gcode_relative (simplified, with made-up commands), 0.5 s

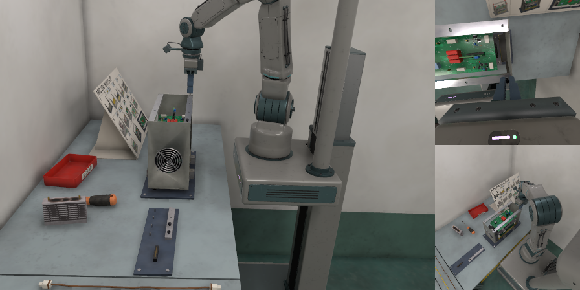R 342 -184 274, 0 -5 -100, 0 -100 5, 8. Base. Camera 320 1250 639, -6 -92 -38, -100 4 6

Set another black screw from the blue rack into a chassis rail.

G91 G1 X-0.1 Y-0.1 Z-2.2 A-1.2 B-0.2 C0.0 S5.6
